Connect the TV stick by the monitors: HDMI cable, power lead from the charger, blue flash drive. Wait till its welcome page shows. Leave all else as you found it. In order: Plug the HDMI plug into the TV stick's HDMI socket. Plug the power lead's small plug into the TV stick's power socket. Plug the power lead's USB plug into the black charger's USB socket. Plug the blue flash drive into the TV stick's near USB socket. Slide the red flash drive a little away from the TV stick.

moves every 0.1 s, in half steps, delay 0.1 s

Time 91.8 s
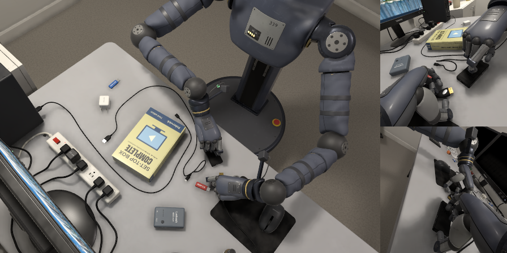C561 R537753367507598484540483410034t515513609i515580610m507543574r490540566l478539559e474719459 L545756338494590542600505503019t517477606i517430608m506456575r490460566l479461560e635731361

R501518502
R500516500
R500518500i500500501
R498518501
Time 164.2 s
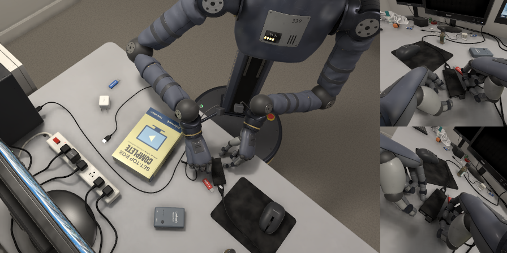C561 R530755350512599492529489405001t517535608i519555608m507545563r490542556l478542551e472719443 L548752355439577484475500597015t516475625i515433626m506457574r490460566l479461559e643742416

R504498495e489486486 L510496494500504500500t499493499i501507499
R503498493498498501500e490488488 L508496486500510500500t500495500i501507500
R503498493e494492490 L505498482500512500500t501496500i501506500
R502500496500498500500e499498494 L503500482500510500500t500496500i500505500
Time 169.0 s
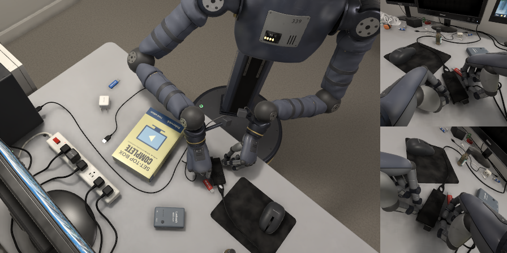C561 R531755348513599509517506402000t517535607i518556610m507545563r490542556l478542551e474719431 L549752352438578490484500599000t515462624i518451625m506457569r490459561l479460555e646741412

R501500502483480499500
R501500502487484499500
R501500502
hold
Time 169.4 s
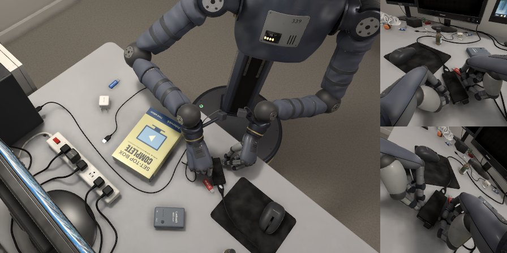C561 R531755348513599500528496404000t517535607i518556610m507545563r490542556l478542551e471717436 L549752352438578490484500599000t515462624i518451625m506457569r490459561l479460555e646741412

hold
R500500500493496497500 L501500497i500498500
R501500502487492494500i503489493 L501502497t500496498
R502500503490494495500 L501502497
R504500502i501489493 L501502497
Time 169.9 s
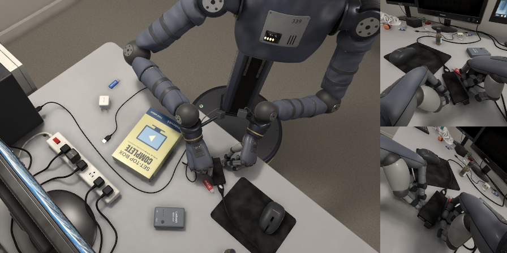C561 R532755348515599495531490406000t517536607i522555609m507545563r490542556l478542551e469716439 L549752351438578490484500599000t515462623i518451625m506457569r490459561l479460555e646740411

R504502500500502500500t501508496i497493496
R503502498500504500500r500501500
R502502499500508500500t502506497i499495497 Lt499497499i500498500
R500500500500508500500t502507497i501494497
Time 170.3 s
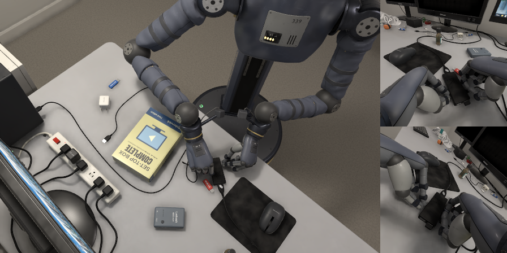C561 R532755348516599494530489405000t516540605i520550606m507545563r490543556l478542551e470717439 L549752351438578490484500599000t515463623i518451625m506457569r490459561l479460555e646740411

hold
Ri501493496
Ri501494497m500500499r500500499l500500499 L500500500
Rt502502499i500498499m500501498r500501498l500501498
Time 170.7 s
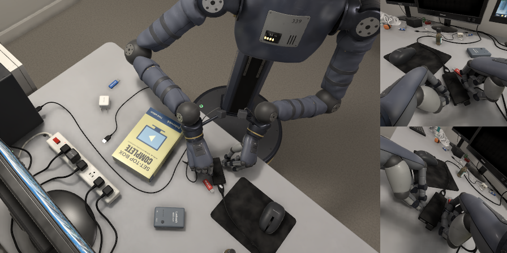C561 R532755348516599493527489404000t516540606i520550607m507545563r490543556l478542551e471717439 L549752351438578490484500599000t515463623i518451625m506457569r490459561l479460555e646740411

Rt501501500i499500500m500500501r500500501l500500501 Lt500495498i501500499
Rm500499504r500499503l501499503 Lt499497499i500498500
Rt501501499m500499505r500498504
R500498500m500499504l501499502 Li500497500
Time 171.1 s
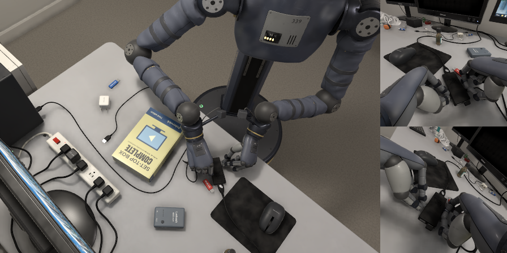C561 R532755348516599493527489404000t517540606i520551608m507545564r490543558l478541552e471717439 L549752351438578490484500599000t515463623i518452625m506457569r490459561l479460555e646740411

R500494500r500499502l500499502 Lt500497499i500497500
R498488501i500499499l501500501 Li500497500
R495484503t501498500i500504500m500500503r500500502l500500502
R490480504t501492502i499510501m499500505r500500502 Li500498500
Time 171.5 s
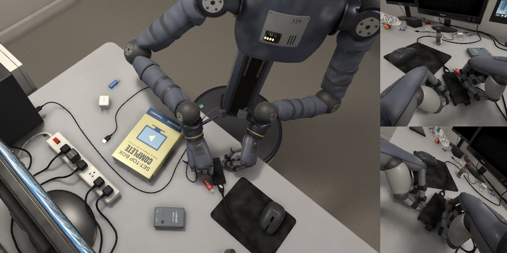C561 R532753348515599493527489404000t517539606i520551607m507544567r490541560l479541554e470716439 L549752351438578490484500599000t515463623i518451625m506457569r490459561l479460555e646740411

R489478505t500490502i498513501m499500506l501498504 Li500498500
R489478505t500492501r500500502l501498503 Li500498500
R492482503t500497499i499504500m500500502r500500502l500499503 Li500498500
R494488501r500500502 Li500498500
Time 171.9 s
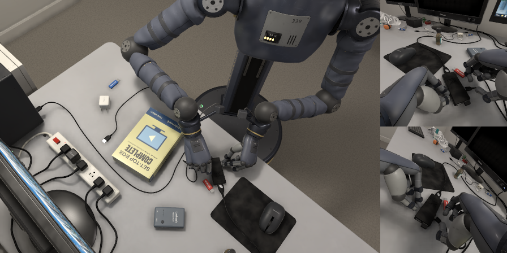C561 R530749349515599493527489404008t517530607i518564608m506544573r490541562l479539558e468714440 L549752351438578490484500599000t515463623i519451625m506457569r490459561l479460555e646740411

R496494500r500500502 Li500498500
Li500498500
Rr500499501 Li500498500
Rr500499501 Li500498500
R500500500501502497500 Lt500496499i500498500
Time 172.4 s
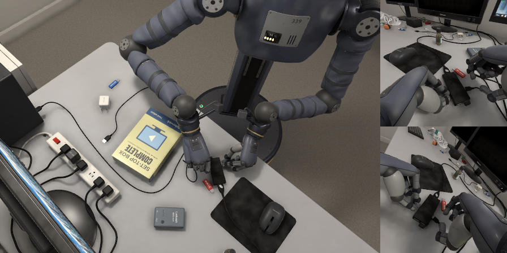C561 R529748349516599493527489404009t517530606i518564608m506544574r490540565l478539559e467713440 L549752351438578490484500599000t515463623i519451625m506457569r490459561l479460555e646740411

R502504499503508493500 Li500498500
R503510498504514488500 Li500498500
R504514495504520483500 Li500498500
R504516495505524482500 Li500498500
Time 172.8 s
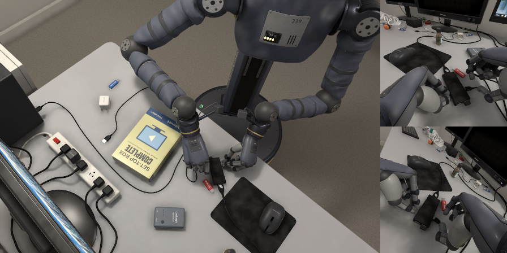C561 R530749349522597494519490402009t517530606i518564608m506544574r490540566l478539559e468714440 L549752351438578490484500599000t515462623i519451625m506457569r490459561l479460555e646740411

R505514497505522482500
R504514495505520485500
R502518496504516488500
R502522499504512491500
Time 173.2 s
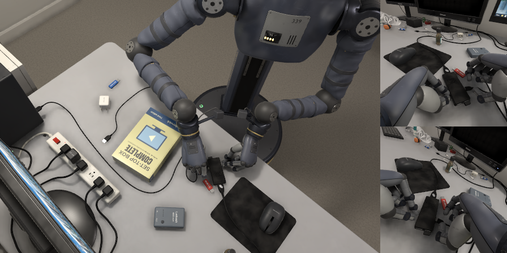C561 R531753348533594493500493400009t517530606i518564608m506544574r490540566l478539559e472719443 L549752351438578490484500599000t515462623i519451625m506457569r490459561l479460555e646740411

R502524499501506494500
R502524499e513512509
hold
Lt500497499
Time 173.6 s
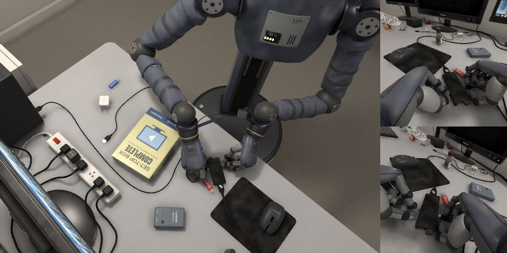C561 R531757347536593493497493400009t518530605i518564608m506544574r490540566l479539559e474721445 L549752351438578490484500599000t515462623i519451625m506457569r490459561l479460555e646740411

hold
R501504502
Rt499499502
hold
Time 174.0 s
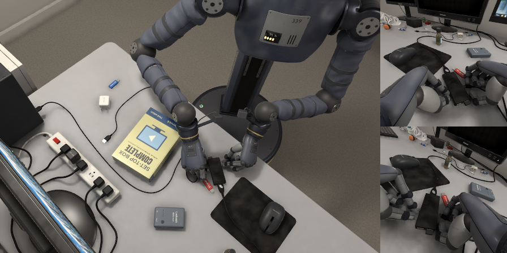C561 R531757347536593493497493400008t518531605i518564608m506544574r490540566l479539559e474721445 L549752351438578490484500599000t515462623i519451625m506457569r490459561l479460555e646740411

hold
Rt499498502
R500498500 L499492498502502499500t500498499i500497500
R499486503 L497476499506508499500t499503500i499491502m500500502r500500502l500501501
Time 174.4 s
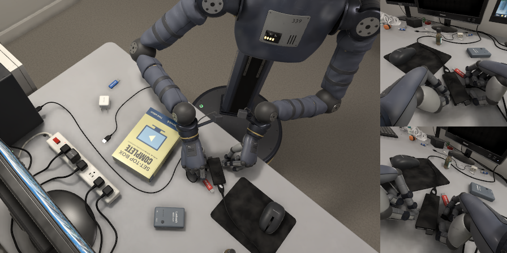C561 R531756347536593493497493400009t517530607i518564608m506544574r490540566l479539559e474721445 L549752351438578490484500599000t515463623i519451625m506457569r490459561l479460555e645740411

R498474504 L491468496511514498500t499510500i498483502m500500505r500500503l501502503
R493468504t500500499 L480474494515522498500t500512501i498479502m500500505r500499503l500501504
R492470505 L472484494519526497500t500509500i498487499r500500502
R490474504 L474492493521528496500t500503501i498496499r500500502
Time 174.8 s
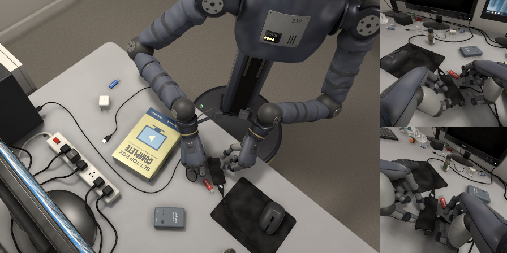C561 R530751348535593493497493400010t517529607i518564608m506544574r490540566l479539559e472720445 L546747351439579505496491600012t514473624i517434627m506457573r490459564l479461559e644738405

R495482503 L477496493519526497500t500499500i499501499
R498492501 L480496494518522498500r500501501
L483498496515520498500r500501501
L486498497511516498500t500499501
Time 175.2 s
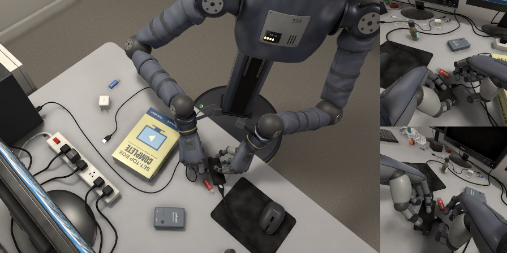C561 R529748349536593493497493400010t517529607i518564608m506544574r490540566l479539559e470718445 L540746350444578529516475596013t514473624i516433626m506457574r490460566l478461559e639733393

L492498498506510499500
L497500499504504500500
Lt501499500
hold
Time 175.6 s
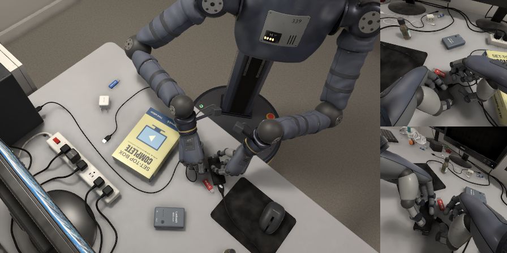C561 R529748349536593493497493400010t517529607i518564608m506544574r490540566l479539559e470718445 L539746350446577535520472594012t514472625i516433626m506457574r490460566l478461559e638732391

hold
Lt500499500
hold
hold
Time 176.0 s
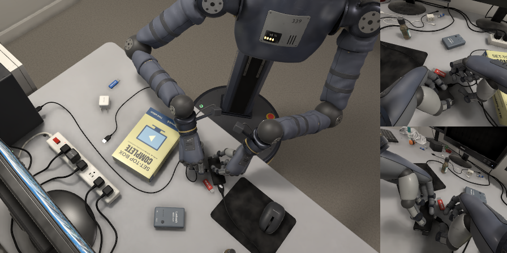C561 R529748349536593493497493400010t517529607i518564608m506544574r490540566l479539559e470718445 L539746350446577535520472594011t515471624i516433626m506457574r490460566l478461559e638732391

hold
hold
R499502498501506502500 L489506493500514500500
R500502496501514502500 L477512486500526500500
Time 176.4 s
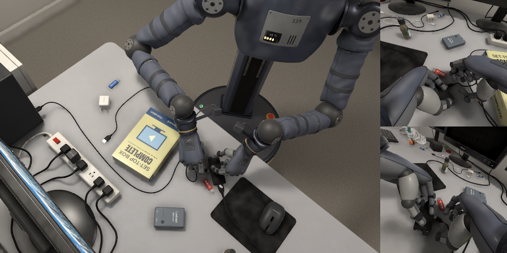C561 R529748349535593493496494400010t517529607i518564608m506544574r490540566l479539559e471718444 L538747350448577537524472593011t515471624i516433626m506457574r490460566l478461559e637731390

R499502494499518503500 L478512488500530500500
R497502492499518503500 L487512494500526500500
R499502494499516503500 L494510499498516501500
R500502496499514503500 L500508500
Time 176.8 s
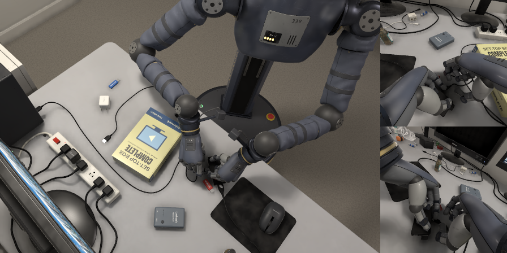C561 R529749347532594488483493402010t517529607i518564608m506544574r490540566l479539559e475722444 L535749349455577546540472587011t515471624i516433626m506457574r490460566l478461559e635728385

R500502496501512502500 L502506499
R500504496501510502500i500499499 L502506499i499500500
R505520497t501501500 L501506502
R511536498i500499500e521518508 L501506502
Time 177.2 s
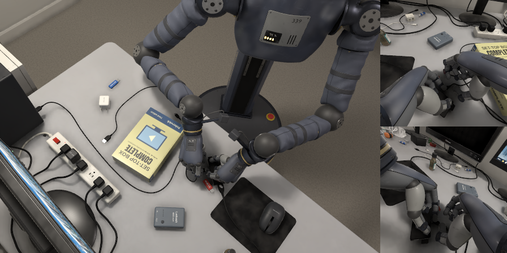C561 R528750346530594486476493403009t517529607i518564608m506544574r490540566l479539559e477724444 L535750348455577545541473587010t515471625i516435625m506457574r490460566l478461559e636728386

R511538498 Li499499500
R506530499t500501500
R503516498
hold
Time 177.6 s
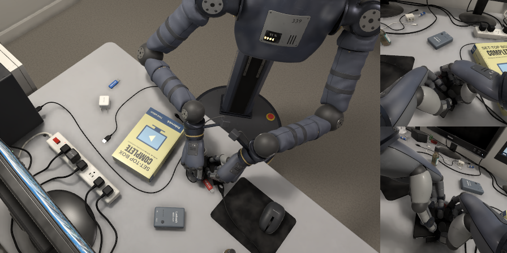C561 R530757346530594486476493403008t518531606i518563608m506544574r490540566l479539559e481727445 L535750348455577545541473587010t515471625i516436625m506457574r490460566l478461559e636728386

Rl501500501 Li499498501
R500504500
Rt499503501i500496500 Li498498501
R500506500503500501500t499504501i500495500
R502506499504498500500t500504501i501495500
Ri501495500
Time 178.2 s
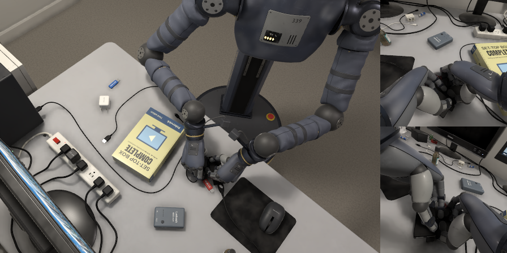C561 R531757346530595487476494403003t518534606i518560608m506544574r490540566l479539560e481727444 L535750348455577545541473587010t515471625i515436626m506457574r490460566l478461559e636728386

R499506498502500499500i501495500 Li499498500
Rt500497500i500499499
Rt499501499i500496498m500500499r500500499l500500499
Rt499503498i500495497m500500497r500500497l500500497
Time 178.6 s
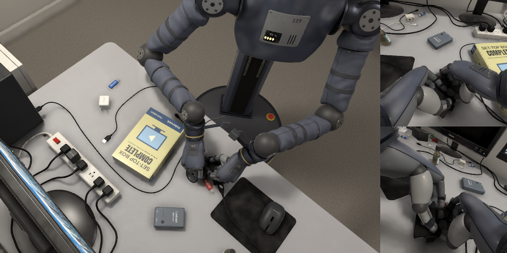C561 R531757346531594488477495403000t518535605i519557608m506544574r490540566l479539560e481727444 L535750348455577545541473587009t515471625i515437625m506457574r490460566l478461559e636728386

Rt500503499
Ri501495498m500500497r500500497l500500497 Li499497500
Rt500504499i501494498m500500497r500500497l500500497
Rt500505499i501494497m500500497 L504502500501498497500e507498496
Rt500506498i501493496m500500497r500500497l501501498 L511490503498490497500
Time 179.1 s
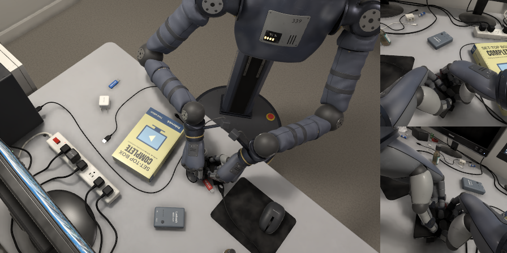C561 R531757346531594488477495403000t518535605i519556608m506544569r491540561l479539555e481727444 L535750348455577545541473587010t515471625i515436625m506457574r490460566l478461559e636728385

Rm500500497r500500497l501501498 L517480504493482497500t500494500i500501501
Ri501493497m500500497l500501498 L516484507487474499500
R498502501502498499500m500500497r499501498l500501498 L517494508485468498500t500495500i501504500
R496496500502490499500 L517496508485466495500t500495500i501505500
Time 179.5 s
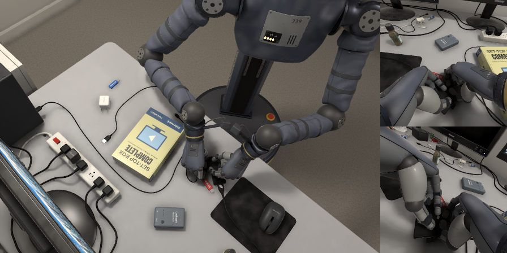C561 R531757346531594488477495403000t518535605i519556608m506544565r491540558l479540553e480727444 L539747349450581532526478594005t515466625i515436626m506457574r490460566l478461559e639731390

R496494500500480500500m500501498l500501499 L514496508485468495500t500495500
R497494502498472501500t500505498i501494497r500501499 L513496509483468496500t500495500i500504500
R498496504500466500500t500503499i501496498r500502499 L515498509483466496500t500495500i501505500
R498498504500464500500m500500502r500501500l500500501 L515498509485468495500t500496500i501505500
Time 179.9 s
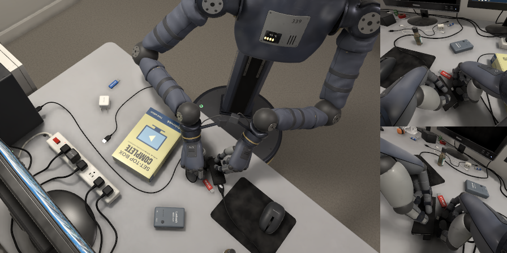C561 R530756346532595494493496400000t518535606i519555608m506545563r490541557l479541551e473720442 L542746350447585509501490599000t515461625i516441626m506457574r490460566l478461559e638735397

R498498501500466500500r500500502 L515502509486470497500i501505500
R498500501499468498500m500499503l500499502 L525510510489476497500t500496499i500504499e509512525
R501500502499470498500 L530520510492484498500t501491497i501509497m500500498r500500498l501500498
R501500502500474500500r500500501 L522530505t501488496i502511496m500500497r500500497
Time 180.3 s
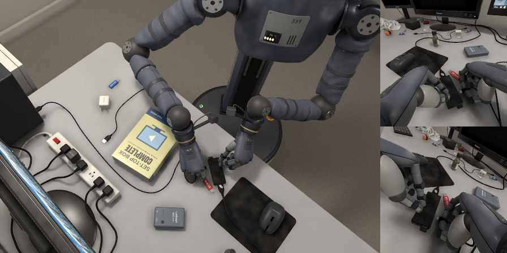C561 R530756347533594502519495402000t518534606i519555608m506544566r490542558l478541553e468714439 L547747351449586491480499598000t515458625i517446626m506457574r490460566l478461559e639738403

R501500502500480500500 L508530502t500495498i500504498m500500497r500500497l501499497
R499500503500484500500 L499518498m500500497r500500497
R500500500500490500500 L494506499m500500497r500500497l500500498
R500500500 L496502500i501504499r500499498l500500498
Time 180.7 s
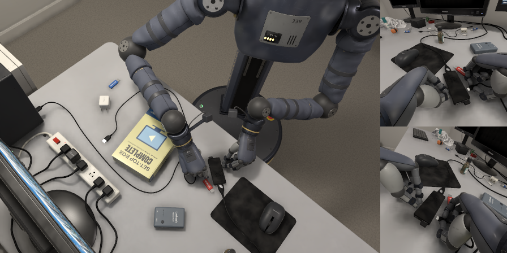C561 R530756348532595506532495405000t518534606i519555608m506544566r490542559l478540554e466712437 L548752351450586489479500598000t515457624i516446626m506457570r490460563l479460556e640739405

hold
Lt500497499
hold
R502500499501498497500
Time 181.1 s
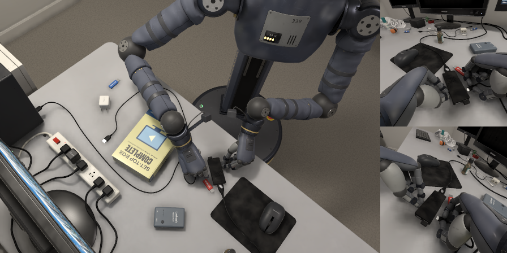C561 R530756348532595507534495406000t518534606i519555608m506544566r490542559l478540554e466712437 L548752351450586489479500598000t515456624i517445626m506457568r490459561l479460555e640739405

R503500498503498493500
R505502497504500491500
R504502500502500492500 Li501504499
R504502502501500494500
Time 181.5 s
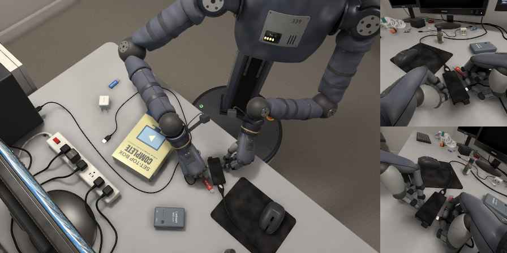C561 R531756347537593508534495406000t518534606i519555608m506544566r490542559l478540554e466712436 L548752351450586489479500598000t515456624i517445626m506457568r490459561l479460555e640739405

R503500501
hold
R503498501
Lt501495498i501507498l500500501
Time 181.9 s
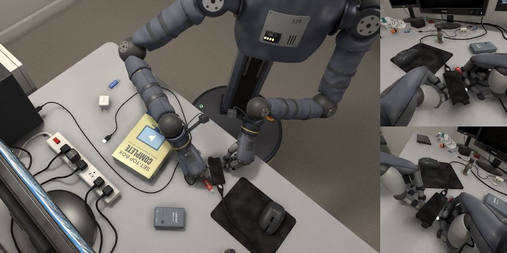C561 R531756347538592509534495406000t517534606i519555608m506544566r490542559l478540554e467712436 L548752351450586489479500598000t515456624i517445626m506457568r490459561l479460555e640739405

Lt500492496i501509496m500499498r499499498l500499499
R502498499 Lt500498499i500504499
R502500499500502500500 Lt500498499i500503499
R502500499500506500500 Li501503499m500500501r500500501l501500500
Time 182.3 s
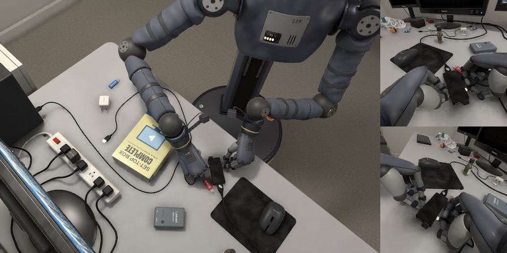C561 R531756347538592509534495406000t517534607i519555608m506544566r490542559l478540554e467712436 L548752352450586489479500598000t515457624i517445626m506456567r490458559l478459554e640739405

R503500501500512500500 Lt500495498i501506498l501501501
R503500501500516500500t501504498 Lt501490497i502511496m500500499r501500500l501500500
R502502503497520499500t501505498i501496498e509516522 Lt501489496i502512495m500500497r500499498l500500498
R502500503496522498500t501506497i501495497m500501499r500501499l501501499
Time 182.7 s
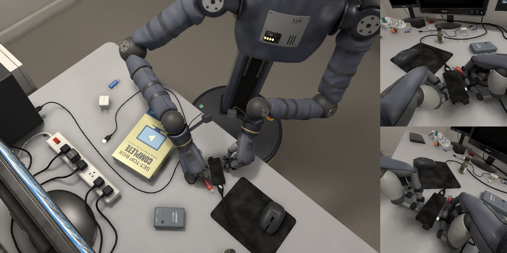C561 R531756347539592504523494403000t517534607i519555608m506544566r490542559l478540554e467714439 L548752351450586489479500598000t515456623i517446626m506456566r490458559l479459553e640739405

R502500503503518501500i501494497m500501498r500501498l500501498 Li501512496m500499497r499499497l500499498
R502500503509512504500t502507497m500501498 Lt501490497
R503500501504502502500i501493496m500500498r500501498 Ll500499499
R502500499497494499500t501508497 Li502513495
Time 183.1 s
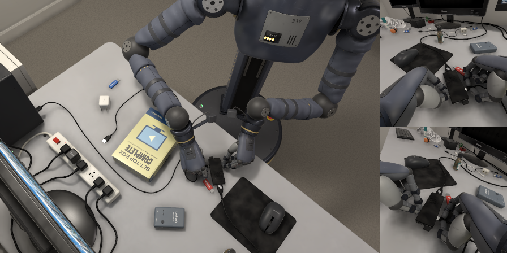C561 R532756348538592503514497401000t517534606i519555608m506545564r490543557l478541552e469715440 L548752351450586489479500598000t515455624i516446626m506455563r490457557l478458551e640739405

Rm500500499
Rt501506497i500495497l500500499
Rt501504498i500496498l501500500
Rm500500502r500499501l501500501 Lr500499499
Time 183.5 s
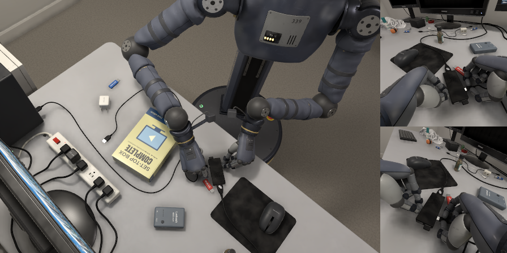C561 R532756348539592502516496401000t517535607i519555608m506545563r490543556l478542551e468715440 L548752351450586489479500598000t515455624i516446626m506455563r490457556l478458551e640739405

Rr500499502l501499502 Lt501489496
R497500499506502499500
R494500499513502499500m500500501
R496500498520504502500
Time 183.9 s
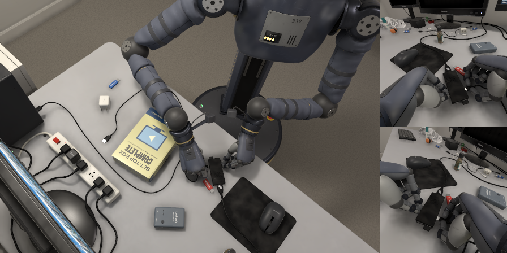C561 R531756348539592505516499401000t517534607i519555608m506545565r490542558l479541553e468715440 L548752352450586489479500598000t514455624i516446626m506455563r490457556l478458551e640739405

R499500498521504503500 Lt501496498i501507497m500500498r500500499l500500499
R500500500524504504500 Lt501498499i501505499m500501501r500501501l501501501
R497500499522504505500 Lt501498499i501505499m500501503r500501502l501501502
R500500500518502503500 Lm500501504r500501503l501501503
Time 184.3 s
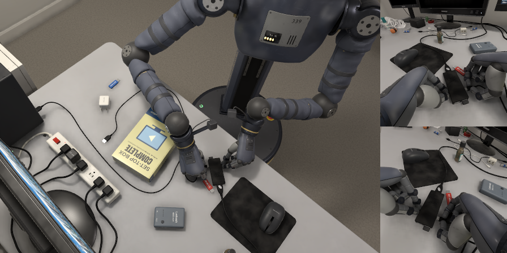C561 R531756348538591519513515402000t517534607i519555608m506545565r490542558l479540553e469715434 L548752352450586489479500598000t515456624i516445626m506455563r490457556l478459551e640739405

R500500500513502501500 Lt501495498i502508497m500500504r500501503l500501503
Lt501490496i502512495m500500501r500500501l500500501
Lt501489496i502513495m500500498r500499499l500499499
Lr500499497
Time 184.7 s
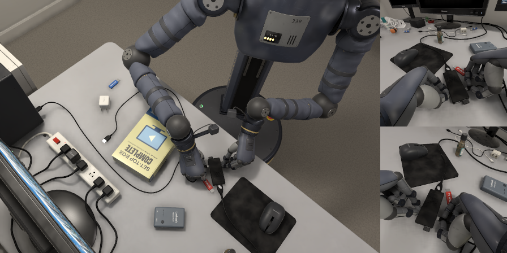C561 R531756349537590525511523403000t517534607i519555608m506545565r490542558l479540553e470714430 L548752352450586489479500598000t515456623i517446626m506456566r490458559l478459553e640739405

Lm500500497l500499498
Lm500499498
R500500500506504501500
R501502502514514503500
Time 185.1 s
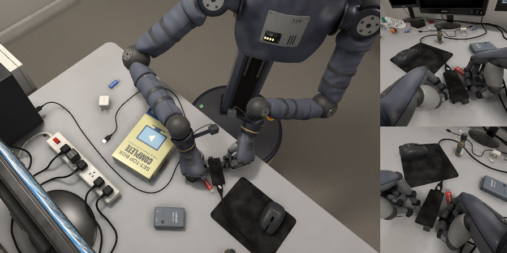C561 R531756349537589526510524403000t517534607i519555608m506545565r490542558l479540553e470714429 L548752352450586489479500598000t515456624i517446626m506455563r490457557l478458551e640739405

R503502501517516504500 Lt500497499i500504498m500500499r500499499l500500499
Rt501505498 Lt500498499i500504499m500501501r500500501l501501501
R501504502i501495497 Li500504499m500501503r500501502l501501502
R502504503t501506497m500500499r499500499l500501499 Lm500501504r500501503l501501503
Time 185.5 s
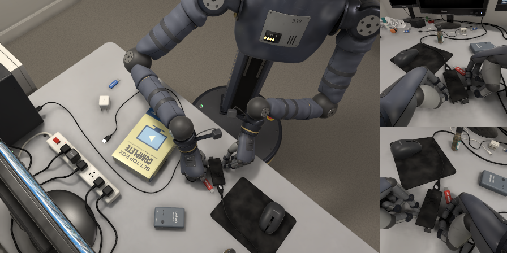C561 R531755349537588529503531405000t517534607i519555608m506545565r490542558l479540553e471715427 L548752352450586489479500598000t515456623i517445626m506456564r490458557l478459552e640739405

Rt501507497i501494497m500500498r499501498 Lt500498499m500500503r500501502
R502502503t501508496i501493496l500501499 Lt501494498i502508497m500500502r500501502
Rt501509496l500500499 Lt501490496i502512495m500500499r500500499
Rr500500499l500500499 Lt501489496i502512495m500500498r500499498l500499498
